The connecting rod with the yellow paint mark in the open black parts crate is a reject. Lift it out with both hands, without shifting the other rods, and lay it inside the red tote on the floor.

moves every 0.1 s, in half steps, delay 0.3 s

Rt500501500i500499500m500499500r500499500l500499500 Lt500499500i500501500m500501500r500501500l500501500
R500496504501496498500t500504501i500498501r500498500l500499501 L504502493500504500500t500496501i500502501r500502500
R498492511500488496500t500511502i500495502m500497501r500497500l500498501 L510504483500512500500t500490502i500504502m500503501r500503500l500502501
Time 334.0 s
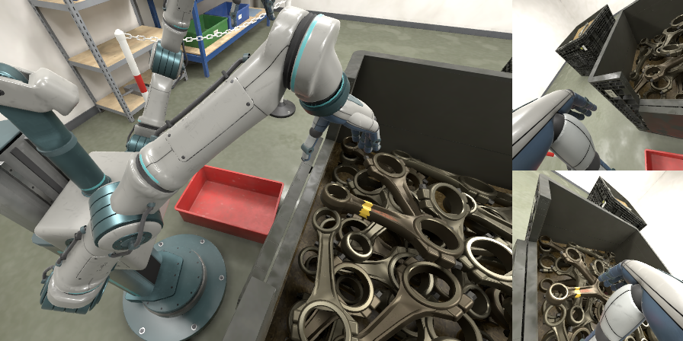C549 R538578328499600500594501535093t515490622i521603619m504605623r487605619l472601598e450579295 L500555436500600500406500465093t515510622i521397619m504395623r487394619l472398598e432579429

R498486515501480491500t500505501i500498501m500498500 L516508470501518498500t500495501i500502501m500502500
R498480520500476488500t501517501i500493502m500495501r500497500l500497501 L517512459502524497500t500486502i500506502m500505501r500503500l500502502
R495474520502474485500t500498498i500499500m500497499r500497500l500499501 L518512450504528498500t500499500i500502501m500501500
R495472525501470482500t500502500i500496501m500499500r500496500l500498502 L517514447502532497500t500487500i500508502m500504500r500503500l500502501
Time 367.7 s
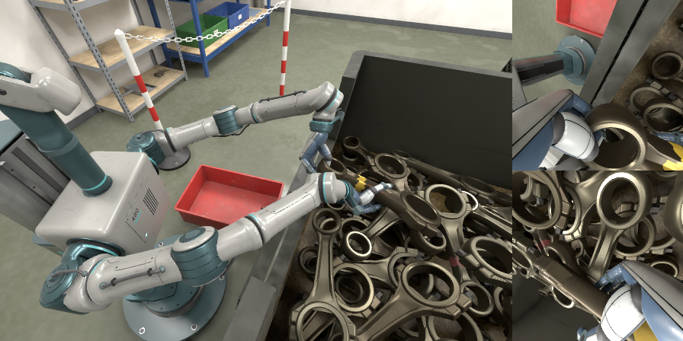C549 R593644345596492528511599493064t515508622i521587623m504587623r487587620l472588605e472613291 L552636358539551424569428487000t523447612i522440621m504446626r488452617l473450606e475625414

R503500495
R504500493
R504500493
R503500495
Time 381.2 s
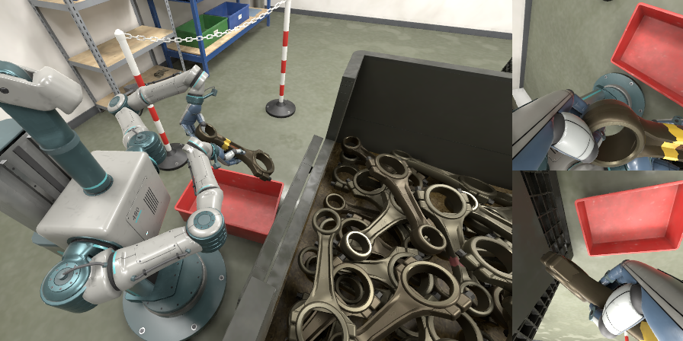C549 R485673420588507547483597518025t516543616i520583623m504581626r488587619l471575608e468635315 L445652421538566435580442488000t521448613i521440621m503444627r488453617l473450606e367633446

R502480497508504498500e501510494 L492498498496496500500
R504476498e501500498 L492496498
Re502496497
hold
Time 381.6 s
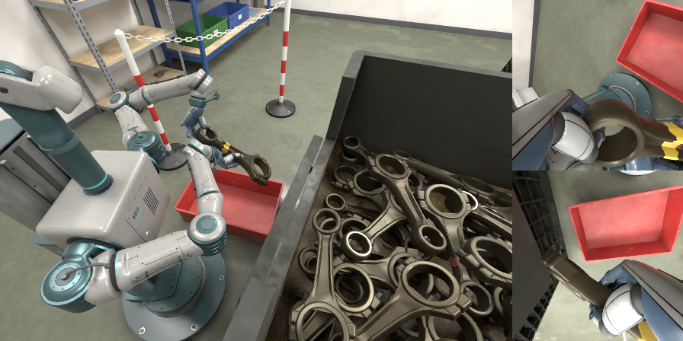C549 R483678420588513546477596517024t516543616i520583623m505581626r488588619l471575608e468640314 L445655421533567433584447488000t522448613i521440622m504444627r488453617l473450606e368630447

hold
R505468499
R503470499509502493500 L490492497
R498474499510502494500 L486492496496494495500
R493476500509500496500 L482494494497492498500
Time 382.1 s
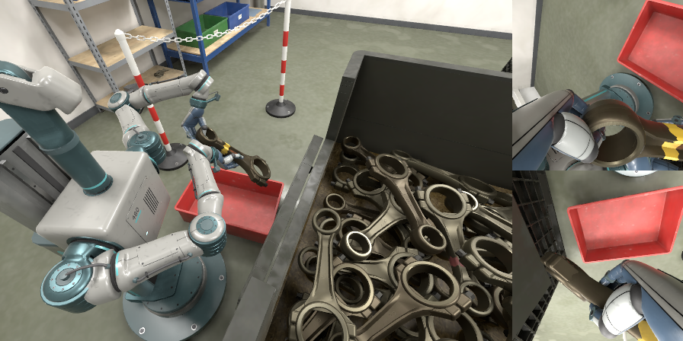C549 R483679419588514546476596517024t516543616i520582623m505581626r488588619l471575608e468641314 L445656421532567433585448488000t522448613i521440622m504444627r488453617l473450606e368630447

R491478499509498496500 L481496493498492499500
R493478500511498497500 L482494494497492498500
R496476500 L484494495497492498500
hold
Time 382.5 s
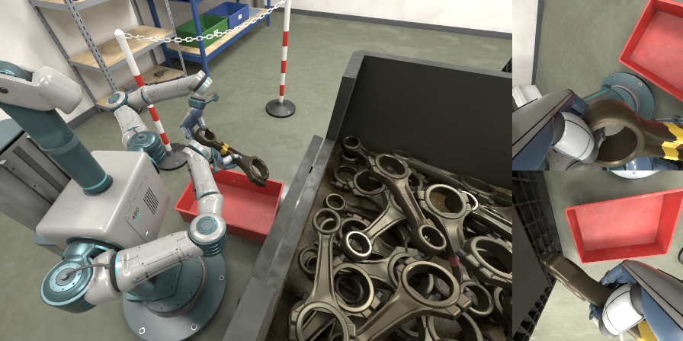C549 R481680420586515548474595516024t516543616i520582623m505581626r488588619l470575608e468641314 L443656420532568434586449490000t522448613i521440622m504444627r488453617l473450606e367630446

hold
hold
hold
R505472499 L492494498
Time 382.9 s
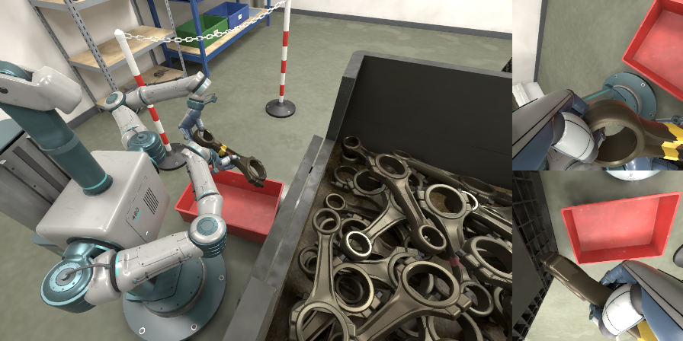C549 R479681420585517550472595516024t516543616i520582623m505581626r488588619l470575608e468641314 L442657419532569435587451491000t522448613i521440622m504444627r488453617l473450606e366629445

R505478499e502504497 L492500498e489516491
R504486500e502514497 L492508498e489522491
R506492501e502520497 L494514499e489530491
R507498500e502526497 L493518500e491536492
R507504500e502532497 L492526498e491542492
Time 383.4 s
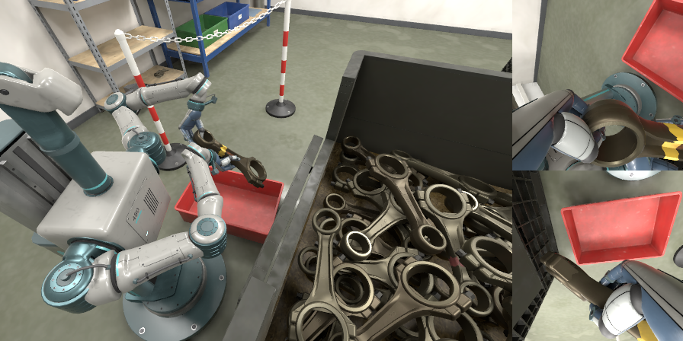C549 R479683420585516550472595516024t516543616i520582623m505581626r488588619l470575608e468642313 L442658419532569435587451491000t522448613i521440622m504444627r488453617l473450606e365630445

R505510499e502538497 L492532498e489548491
R507514500e502544497 L493536500e489554491
R507520500e502546497 L493542500e489558491
R507526500e501548498 L494546499e489562491
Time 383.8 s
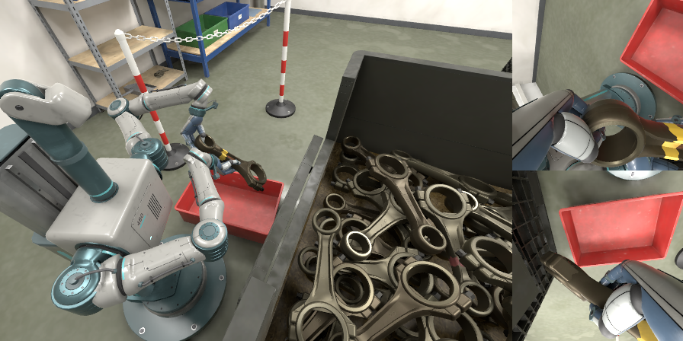C549 R479690420585517550472595516024t516543616i520582623m505581626r488588619l470575608e468648314 L442665419532569435587451491000t522448613i521440622m504444627r488453617l473450606e365637445

R505526499e502548497 L492546498e489560491
R507520500e502544497 L491540499e489556491
R507516500e502544497 L493538500e489556491
R507514500e502542497 L494536499t499485491i500513495m503525486e489552491
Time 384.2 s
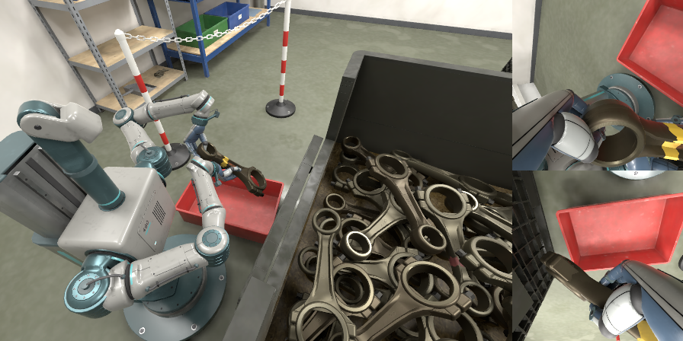C549 R479700420585516550472595516024t516543616i520582623m505581626r488588619l470575608e468659314 L442675419532569435587451492000t522448613i521440622m504444627r488453617l473450606e365648445

R507514500e502542497 L494536499e489550491
R507516500e502542497 L493536500e489554491
R508516502e502544497 L493538500e489556491
R508516502e502544497 L493538500e489554491
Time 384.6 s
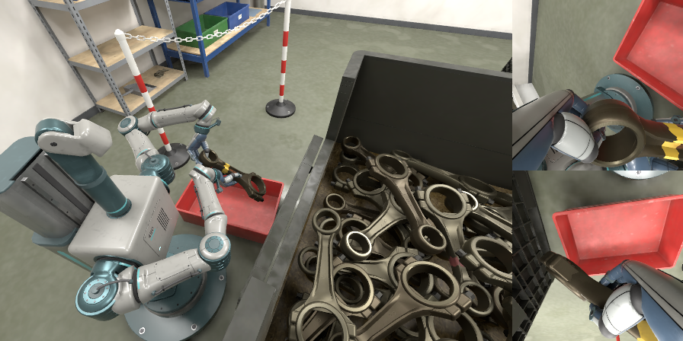C549 R479712420585517550472595516024t516543616i520582623m505581626r488588619l470575608e468669314 L442687419532569435587451491000t522448613i521440621m503444627r488453617l473450606e365658445

R507512500e502542497 L494532499e489550491
R507512500e502542497 L494534499e489550491
R509514501e502542497 L493536500e489552491
R509516501e502544497 L493538500e489554491
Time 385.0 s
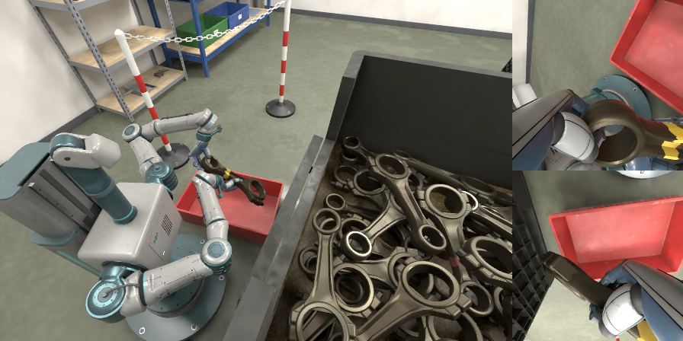C549 R478722420585517550472595516024t515543617i520582623m505581626r488588619l470575608e468679314 L442697419532569435587451491000t522448613i521440621m503444627r488453617l473450606e365668445

R507516500e502542497 L494538499e489552491
R509514501e502542497 L494534499e489550491
R508514502e502542497 L493534500e489550491
R509514501e502542497 L493536500e489552491
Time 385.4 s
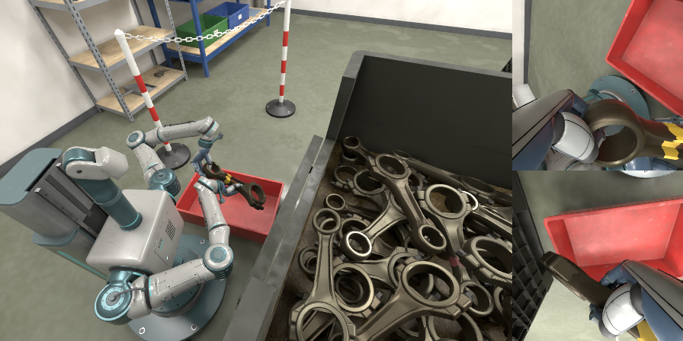C549 R478731420585517550472595516024t515543617i520582623m505581626r488588619l470575608e468689314 L442706419533568435587451491000t522448613i521440621m503444627r488453617l473450606e365678445

R509516501e502542497 L493538500e489554491
R509516501e502544497 L493538500e489554491
R509514501e502544497 L495536501e489552491
R509514501e502542497 L495534501e491550492
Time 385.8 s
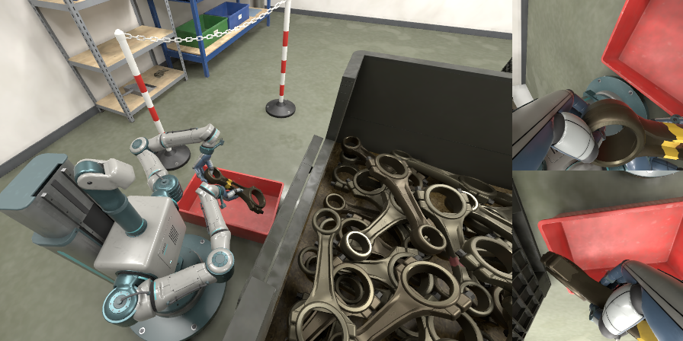C549 R478742420585517550472595516024t515543617i520582623m505581626r488588619l470575608e468699314 L442717419532569435587451491000t522448613i521440621m503444627r488453617l473450606e365688445

R511516502e502542497 L494538499e489552491
R508516502e502544497 L493538500e489552491
R509514501e502544497 L495536501e489552491
R509512501e502542497 L495534501e491552492
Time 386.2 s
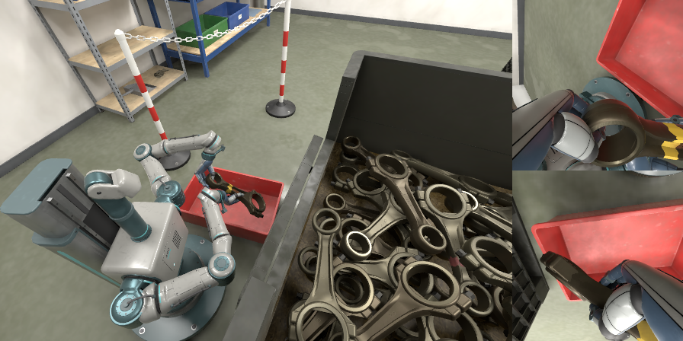C549 R478752420585517550472595516024t515543617i520582623m505581626r488588619l470575608e468709314 L442727419532569435587451491000t522448613i521440621m503444627r488453617l473450606e365698445

R511514502e502542497 L495536501t498485492i499511497e491552492
R510514503e502542497 L495536501e489550491
R511514502e502542497 L495536501e489552491
R509516501e502542497 L495536501i500513496e489552491
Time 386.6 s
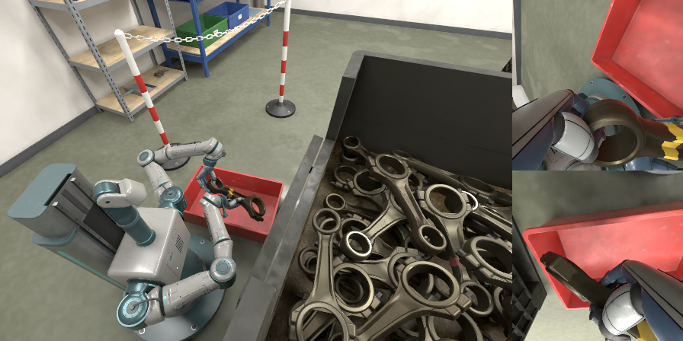C549 R478762420585517550472595516024t515543617i520582623m505581626r488588619l470575608e468719314 L442737419532568435587451491000t522448613i521440621m503444627r488453617l473450606e365708445

R509516501e502542497 L495536501e489552491
R511512502e502542497 L495534501e489550491
R511506502e502538497 L495528501e489546491
R511498502e502532497 L495520501e489538491
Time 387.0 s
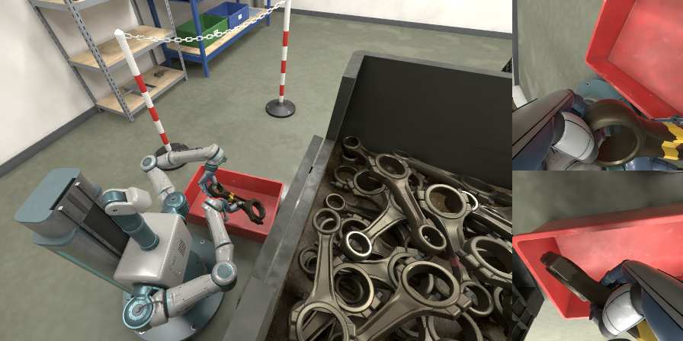C549 R478772420585517550472595516024t515543617i520582623m505581626r488588619l470575608e468729314 L442747419533568435587451491000t522448613i521440621m503444627r488453617l473450606e365718445

R511492502e502524497 L495514501e489532491
R511486502e501520498 L495508501
R511480502 L495502501
hold
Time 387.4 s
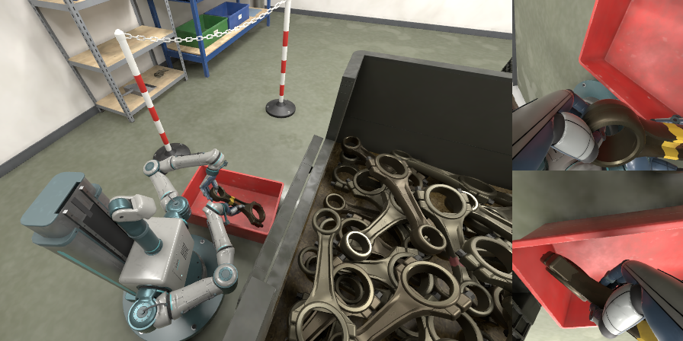C549 R478779420585517550472595516024t515543617i520582623m505581626r488588619l470575608e468738314 L442754419532569435587451491000t522448613i522440621m503444627r488453617l473450606e365727445

Lt499485491i499512496m504526485
hold
hold
R511466504511500493500 L497486498498494496500
R513460505511498493500 L498480496498490496500
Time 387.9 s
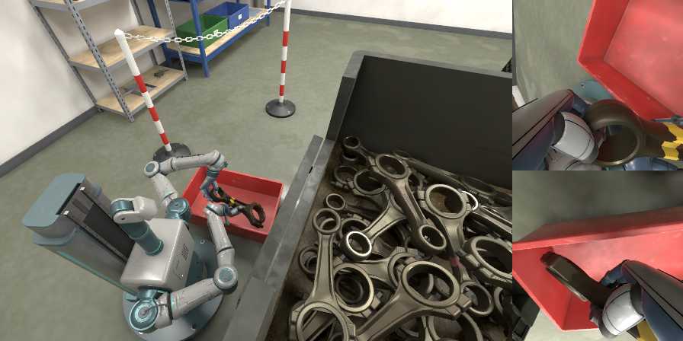C549 R478781420585517550472595516024t515543617i520582623m505581626r488588619l470575608e468741314 L442756419532569435587451491000t522448613i522440621m503444626r488453617l473450606e365729445

R516454505511498493500 L500476493499488497500
R516454505513496494500 L501474494499488497500
R517452507515494495500 L503470490501486498500
R518448508515492495500 L504468489501484498500
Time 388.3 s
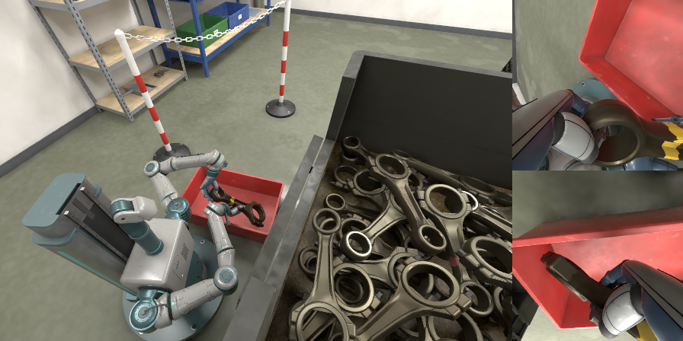C549 R478780420584517552471594516024t516543617i520582623m505581626r488588619l470575608e469741313 L442755419533569436587451493000t522448613i522440621m503444626r488453617l473450606e366728445

R522446511515490495500 L507466488501482498500
R522446511515488495500 L510464487502480501500
R523446512515488498500 L513464487501478503500
R524446514515486498500e507508481 L515464486502478501500
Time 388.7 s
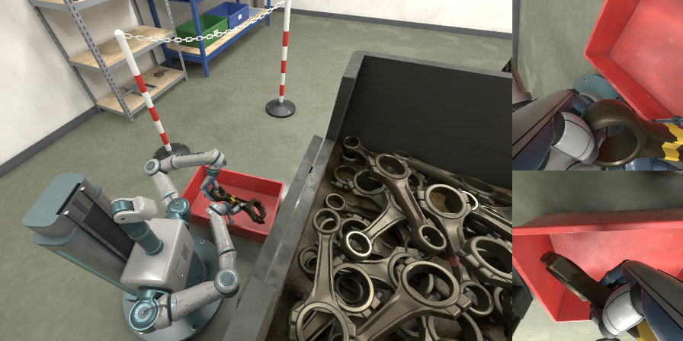C549 R480776421579516559468593517024t516543617i520582623m506581626r488588619l470575608e470739310 L444750416537572441589454499000t522448613i522440621m503444626r488453617l473450606e367726446

R526452515515484498500e506514482 L518470485502476504500
R525460517517484499500e506508482 L520476486504474505500
R524470519516484500500e504510486 L523486488503476507500
R523480520516484500500e502516489 L524496491501476505500t499484490i498515494m503522488
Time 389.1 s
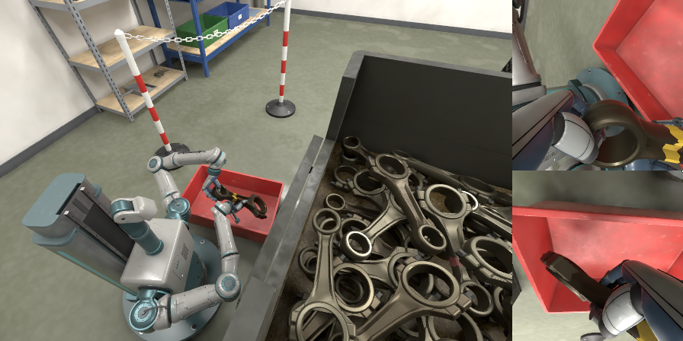C549 R483771424570516569464592515024t516543617i520582623m506581626r488588619l470575608e471739306 L448745414541576449590457509000t522448613i522440621m503445626r488453617l473450606e372722448

R523498520515484502500e500522493 L525514494501476505500
R520512521512486503500e498522496 L523528497501478505500
R517524522512490503500 L521538501501480505500
R513528522512492503500 L517542503501484503500
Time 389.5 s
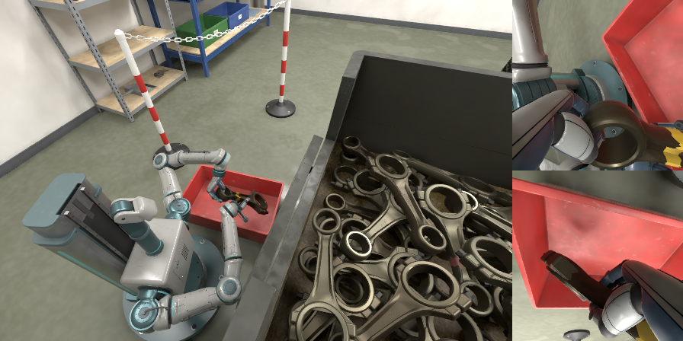C549 R486772428559515579459590513024t516543617i520582623m506581626r488588619l471575608e472741304 L455746412542581458591464521000t521448612i521441621m503445626r488453617l473450606e379720452

R509530520512494503500 L511544504500488500500
R509530517512496500500e489538510 L507544504500490500500
R509526517512498500500e488538509 L505542503500492500500e492504498
R507522516e489530507 L502538504501492498500
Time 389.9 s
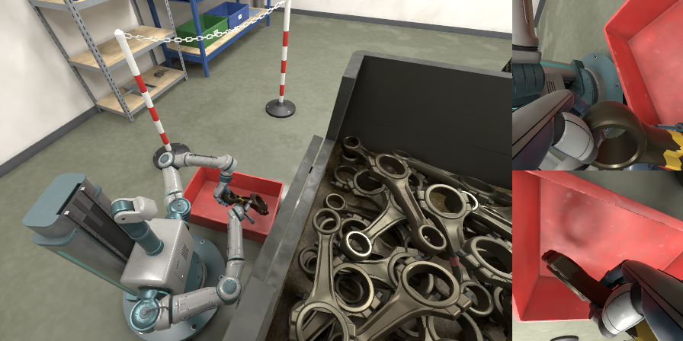C549 R488785431551517584454588510023t517543616i520582623m506581626r488588619l471574608e471746305 L460757412540584464590470530000t521448612i520441621m503445626r488453617l473450606e384722454

R505516515512500500500e491522511 L498532503
R504512514 L498528503502494497500
R505506512512500500500 L498522503
R504502514 L498516503502496497500
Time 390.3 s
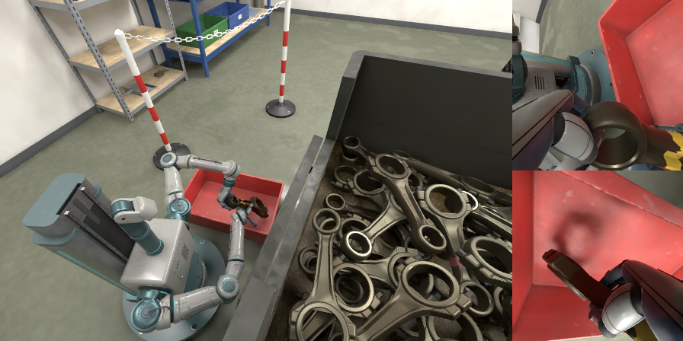C549 R489797433549518586453588509023t517543616i520582623m506581626r488588619l471574608e468752308 L462768414539585465590472533000t521448612i520441621m503445626r488453617l473450606e385724455

R500506512509502501500 L497518505501496498500
R498506508t504522487i501470493m499468490r500494500 L500514504
R499506506t504524486i501474494m499471491 L502510504t501486491i500516494
R498506503t504526485m498473492r500495500l501499500 L502506504t501486492
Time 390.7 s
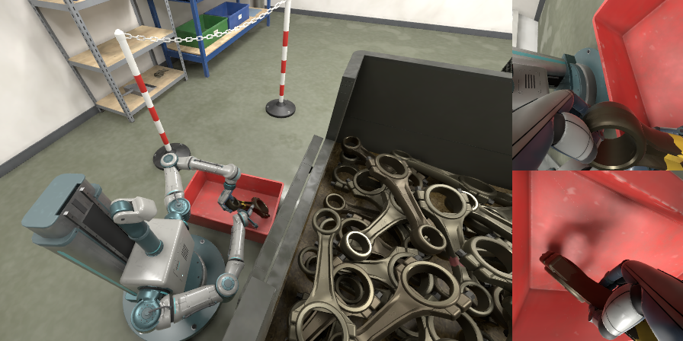C549 R490802435548517586453588509021t516540617i520577623m506576626r488584619l471572608e467755310 L462774414539585466590472534000t520447612i520440621m503445626r488453617l473450606e385725455

L502502504
Rt505528484i500480495r500495499l500499500 Li500517494
R498498503 Lt502486491
hold
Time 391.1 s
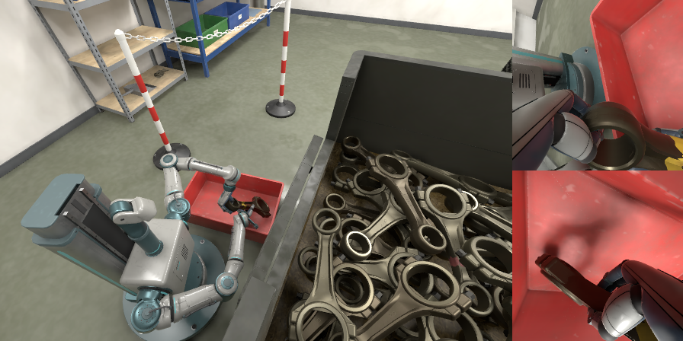C549 R490804435547516587453588510019t515538618i521571622m506571626r488580620l472571608e466756310 L461777414540585467589471534000t519446612i520439621m503445626r488453617l473450606e385725455

R499486497500500500500
Rt506529483i500480495l500498500
Rt504526485i499477494m500474490r500494500l501498500 L504498505497498501500
L504498505
R501502503t504523487i500480495m500478492r500495500
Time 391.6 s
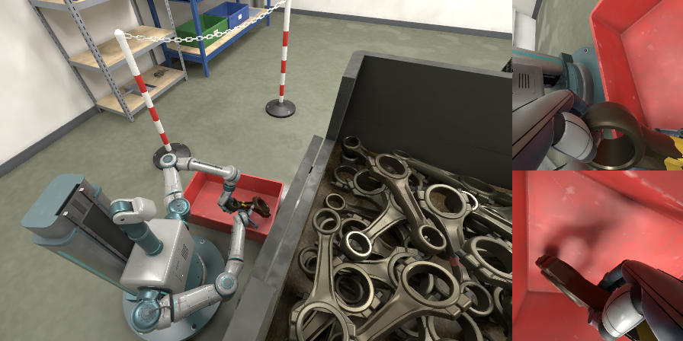C549 R490803435547518586453588507018t515538618i521570622m505571626r488579619l471570608e466755311 L461777414540585467589471534000t519446612i521439621m503444626r488453617l473450606e384726455

Rt502510496i501492499m500491498r500498500l501499500
Rt500501500i501502500m500502500r500502500l500501500
Rt500499500i500505500m500504500r500504500l500503500 Lt502487492
Rt500498499i500506500m500506500r500506500l499506500 Lm503521489
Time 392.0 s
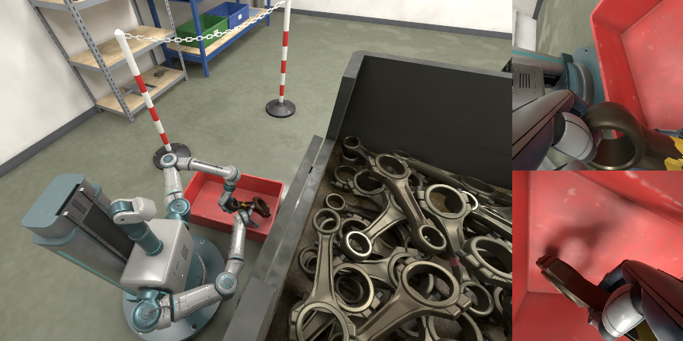C549 R490804435546518587453588507018t515537618i520569622m504569626r487577619l471569608e466755311 L462777414540586467590472534000t519446612i521439621m503444626r488453617l473450606e385726455

R500502500t500485501i500516500m500516497r500514500l500510499 Li499518493m503519490
Rt501471502i501523499m500523496r500525499l501518496 Lt502486491i499519493m502516491
Rt501470501i501516499m499520495r500520499l501513497 Lm503514493
Rt500484501i500505500m499506499r500506499l501509497
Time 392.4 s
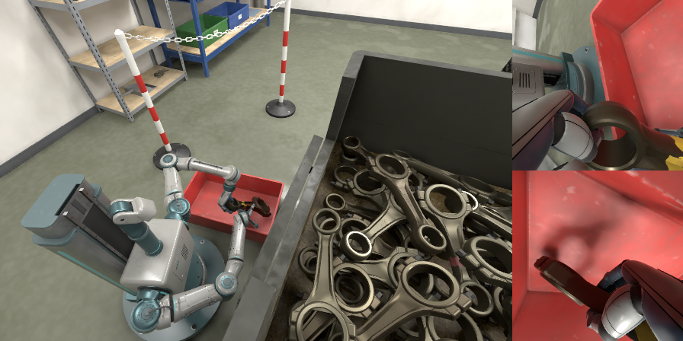C549 R490803435547517587453588508026t515532619i520573623m505574626r487582619l471573608e466755311 L462777414540585467589472535000t520446612i521439621m503448625r488453617l473450606e384726455

Rt500497500i500497500m499497500r500494500
Ri500497501l501502499
Rr500490500 Lm504513493
R500500500
